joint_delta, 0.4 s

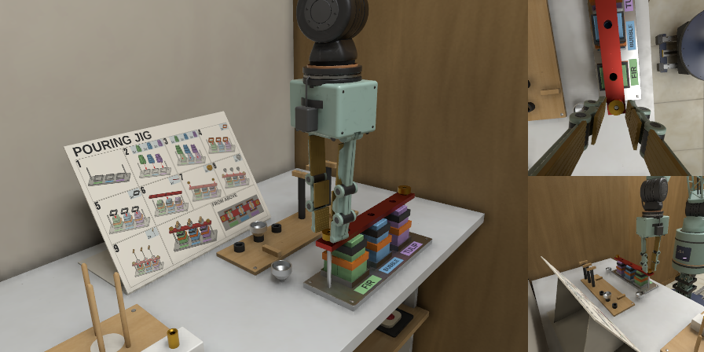R joints -13 37 115 0 28 116, 704 150 142, 0 0 -100, -97 24 0, 36. Torso joints 156. Camera 323 697 456, 66 -68 -32, -72 -69 -3

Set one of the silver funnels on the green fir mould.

R499488449504564492515
